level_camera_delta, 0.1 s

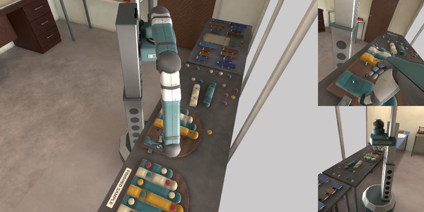R 23 947 590, -38 91 17, 37 -2 93, 56, tips 15 11 124, 21 82 126, 4 82 125. Base. Camera 997, 2 74 67, 100 -2 0

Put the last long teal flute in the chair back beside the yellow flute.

R515473516500495500501t500499500i500500500m500500500 B500500500
